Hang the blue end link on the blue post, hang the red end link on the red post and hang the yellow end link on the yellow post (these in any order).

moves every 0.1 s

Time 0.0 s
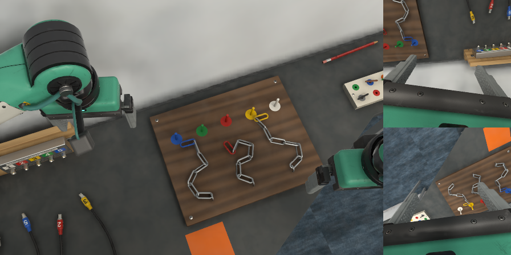C569 R561650283501600500400501494110e619635223 L458653311500600500400500494110e376629277

R499499499500500500460 L499499499
R496501501500505500460
R492504505500512500460
R489507508500517500460
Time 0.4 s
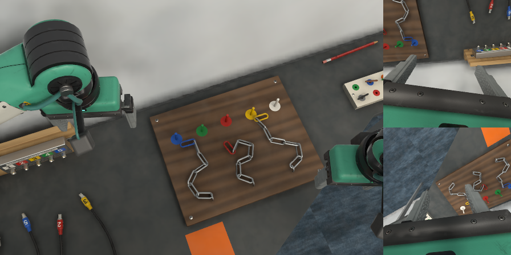C569 R559651285500600500400500501066e619635224 L458653311500600500400500494110e376629277

R488508509500519500464
R488508509500519500500
R489508509500519500500
R489508508500519500500
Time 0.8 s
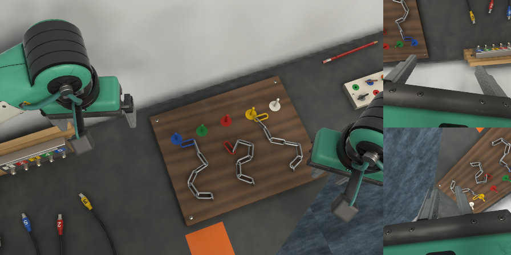C569 R555655289500600499404501528030e617636229 L458653311500600500400500494110e376629277

R488508508500519500500
R488508509501519500500
R488508509501519500500
R488508509500519500500
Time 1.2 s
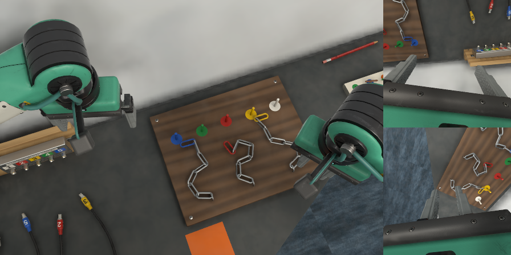C569 R550659293500600500416500554030e615636233 L458653311500600500400500494110e376629277

R488508509500519500500e494497511
R488508509500519500500
R489508509500519500500
R489509508500519500500
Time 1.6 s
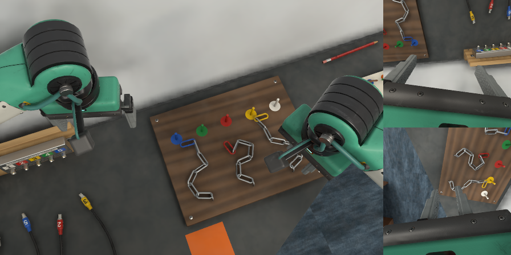C569 R545664298500600499436501577030e612635237 L458653311500600500400500494110e376629277

R488509508501519500500
R488509509501519500500
R488509509500519500500
R488509509500519500500
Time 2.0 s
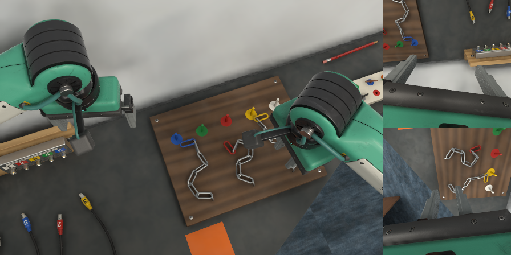C569 R541667301500600499457501590030e610636242 L458653311500600500400500494110e376629277

R489509509500519500500
R489509509500519500500
R489510508500519500500
R488511509501519500500
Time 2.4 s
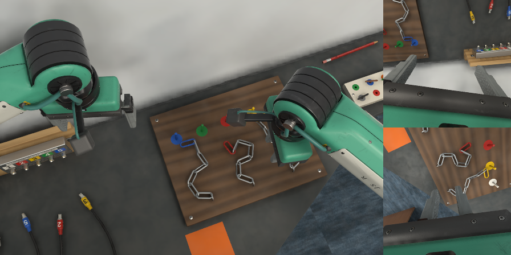C569 R537672305500600499484501599030e607637246 L458653311500600500400500494110e376629277

R488510509501519500500
R488510509500519500500e492501511
R488511509500519500500e491499511
R489512509500519500500
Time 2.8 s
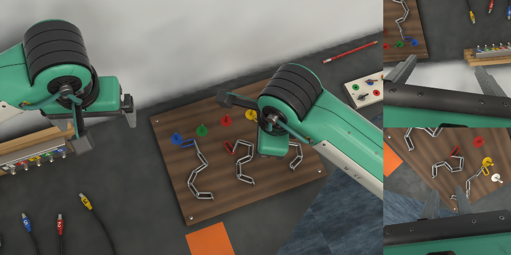C569 R532678310500600499515501599030e604637251 L458654311500600500400500494110e376629277

R489512508500519499500
R488512509501519499500
R488514509501519500500
R489515509500519500500
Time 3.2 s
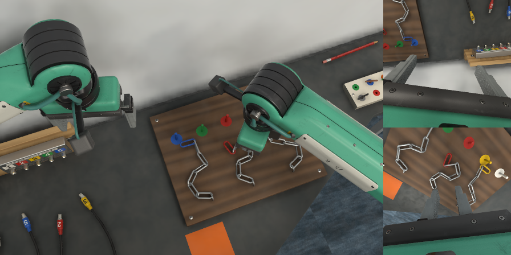C569 R527684314500600500542500591030e600639255 L458653311500600500400500494110e376629277

R489516508500519500500
R488517508501519500500
R488519509501519500500
R488520509500519500500
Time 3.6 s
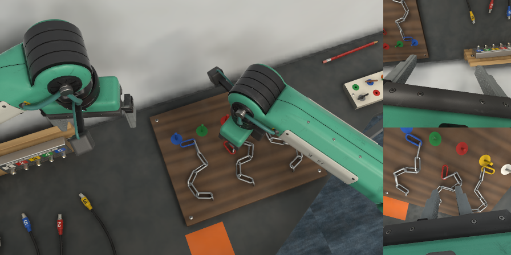C569 R523691318500600500565500576030e596642259 L458653311500600500400500494110e376629277

R489520509500519500500
R489519509501518500500
R490517508501517500500
R492512505500512500500
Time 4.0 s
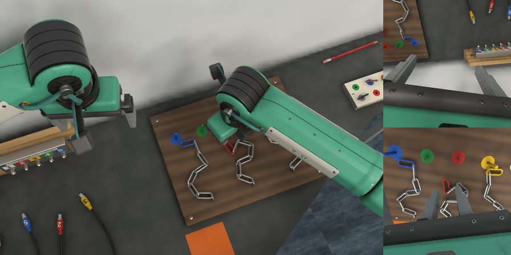C569 R518700322500600500582500557030e592646263 L458653311500600500400500494110e376629277

R496505501500506500500
hold
hold
hold
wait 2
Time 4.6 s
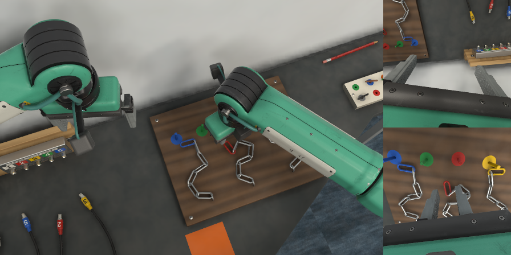C569 R518701322500600500584500555030e592647263 L458653311500600500400500494110e376629277

R499498499
R498497499
hold
hold
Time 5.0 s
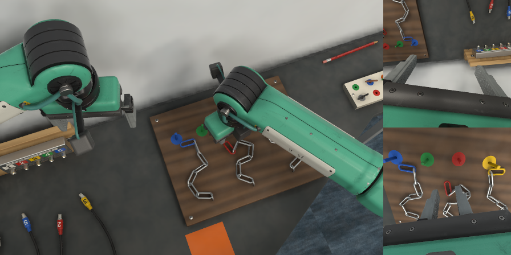C569 R518700322500600500584500555030e591646264 L458653311500600500400500494110e376629277

R499500498500498500497
R498502497500492500497
R496505497500486500500
R495511497500487500500
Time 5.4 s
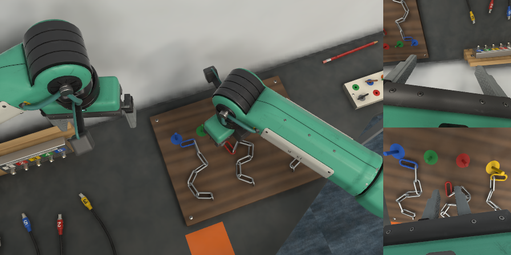C569 R517702322500600500576501565027e591647264 L458653311500600500400500494110e376629277

R496518498500492500500
R498521498500496499500e497507502
R499519499e497505502
R499515498501498500500
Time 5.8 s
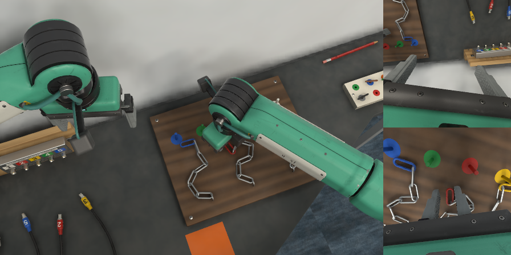C569 R516710321500600499572500569027e590649264 L458653311500600500400500494110e376629277

R498511497501495500500
R496505495500489500500
R493501493500484500500
R493500491500480500500
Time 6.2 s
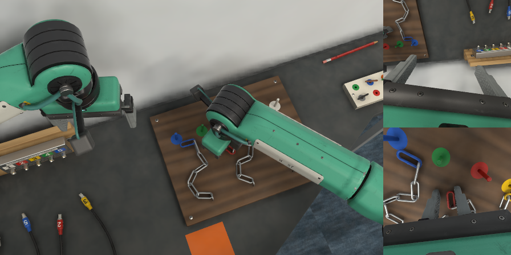C569 R515712319500600500559500581027e590651264 L458653311500600500400500494110e376629277

R495500492500480500500
R498500492500482500500
R502500493500485500500
R507500495500491500500
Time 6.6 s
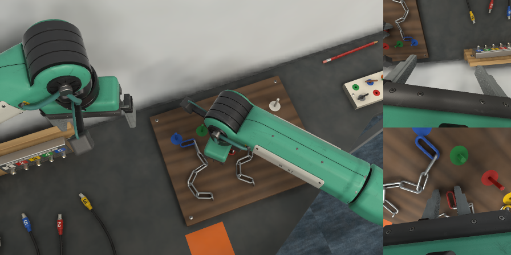C569 R514712317500600500537500593027e591651263 L458653311500600500400500494110e376629277

R511500498
R508500499
hold
hold
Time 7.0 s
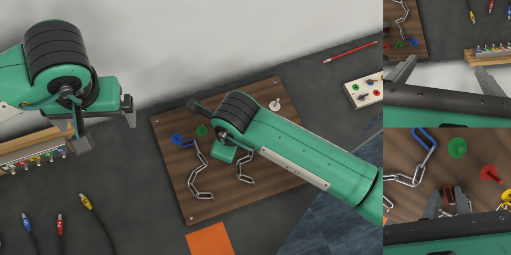C569 R517712317500600500537500593027e593651262 L458653311500600500400500494110e376629277

R500500499500500500496
hold
hold
R500500499500500499496
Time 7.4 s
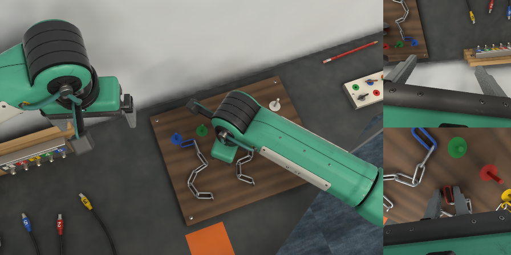C569 R517712317500600500536500593019e593651261 L458653311500600500400500494110e376629277

hold
R500500499500500500496
hold
R500500500500500500496
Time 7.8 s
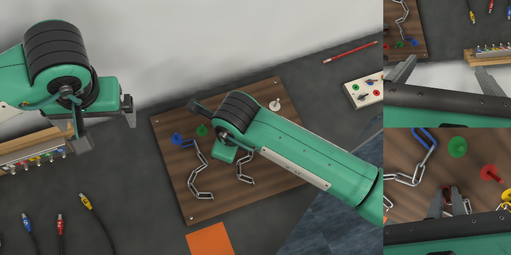C569 R517712317500600500536500593015e593651261 L458653311500600500400500494110e376629277

hold
hold
R499498500
R499488499502501504500
R499477500504502508500
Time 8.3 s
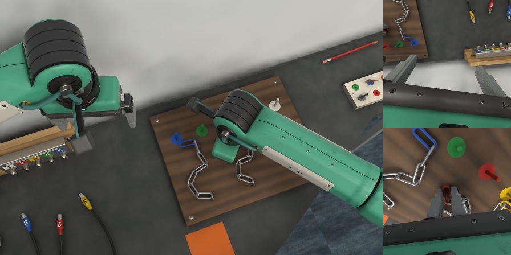C569 R517710317496600501537500593015e594650261 L458654312500600500400500494110e376629277

R501473503505502512500
R501477507506502514500
R502487512506503515500
R503495516507503516500
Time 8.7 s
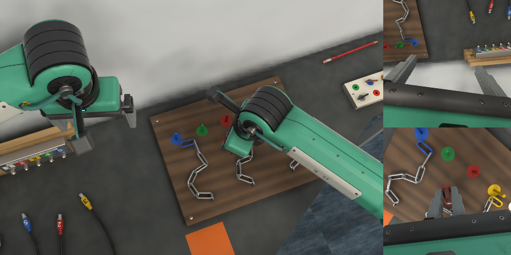C569 R518703321477597510540500591015e601650254 L458653311500600500400500494110e376629277

R504499517507503516500
R504499518508503516500
R504499518508504516500
R504500517508504515500
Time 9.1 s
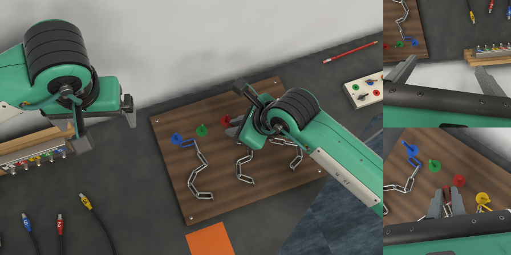C569 R520703329456587521545501589015e606654247 L458653311500600500400500494110e376629277

R505500516508503514500
R504499515507502513500
R502499509505502508500
R500499503502501503500
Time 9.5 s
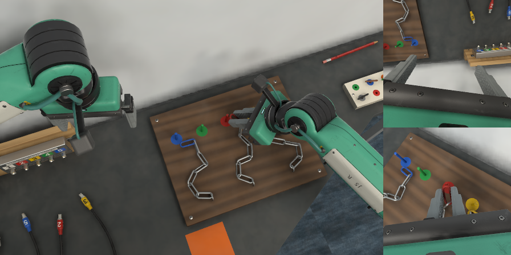C569 R522703334445578530547500588015e608657242 L458653311500600500400500494110e376629277

hold
hold
R495498501e498498504
R492498503e495498508
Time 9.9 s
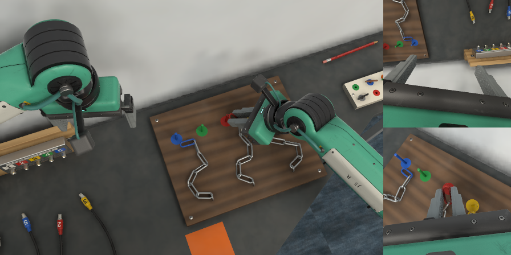C569 R521703334445578529547500588015e608657243 L458653311500600500400500494110e376629277

R490498504
R491499503
R492499502
R494499502
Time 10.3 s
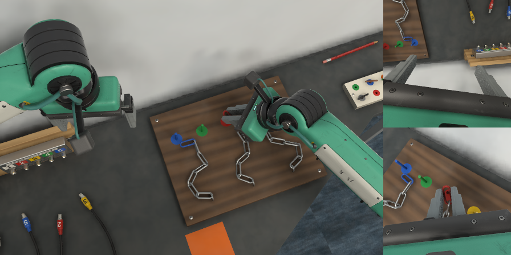C569 R518703336445578529547500588015e606657246 L458653311500600500400500494110e376629277

R496501501499500497500
R497503500497500493500
R499506499494500488500
R500508499491500484500
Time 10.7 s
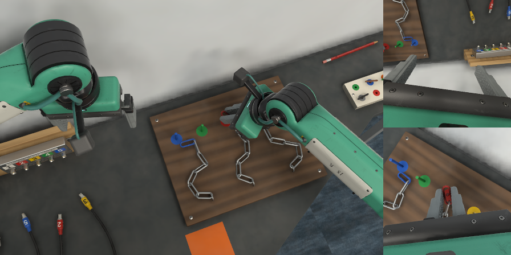C569 R517705337452584526547500588015e603656250 L458653311500600500400500494110e376629277

R500510498490500482500
R500511498490500481500
R500511498491500481500
R500509498492500483500
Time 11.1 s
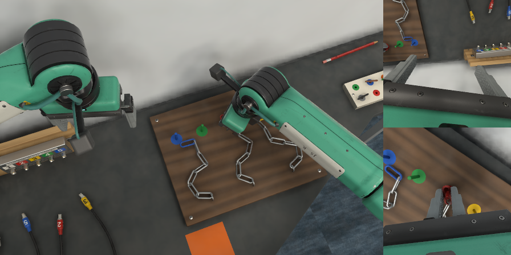C569 R517710336479597512547500588015e595653260 L458653311500600500400500494110e376629277

R500504499495500489500
hold
hold
hold
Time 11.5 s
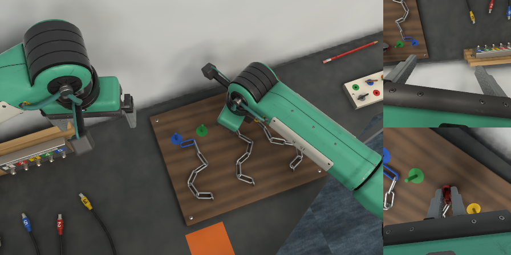C569 R518711336485599508547499588015e591652263 L458653311500600500400500494110e376629277

R499499499500500500515
hold
hold
hold
R499497499500499500500
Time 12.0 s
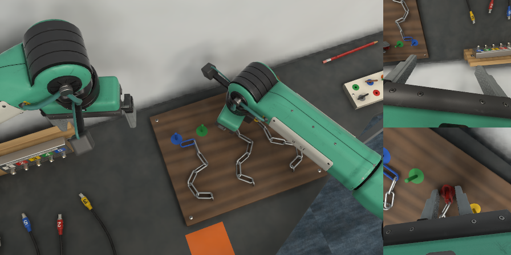C569 R518711336485599508547500588030e591652264 L458653311500600500400500494110e376629277

R499487499500494500500
R499475499500488500500
R501470499500484500500
R503472499500483499500
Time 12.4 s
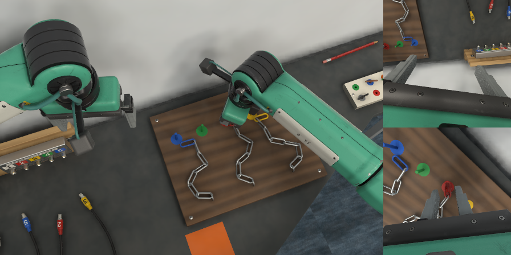C569 R518702336484599506531500595030e591649264 L458653311500600500400500494110e376629277

R509480500499482498500e498490502
R515489500499482497500e499492501
R519497500499482496500
R521501501500483495500
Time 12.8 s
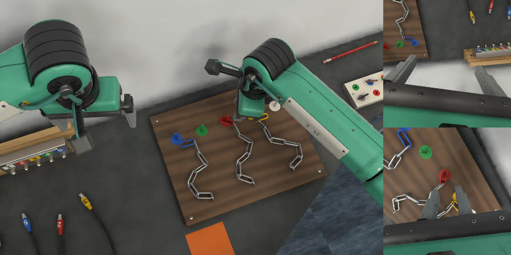C569 R524698337487599501508500600030e591646264 L458653311500600500400500494110e376628277

R522502501500483494500
R522501501500483495500
R522501501500482495500
R522501501501483495500
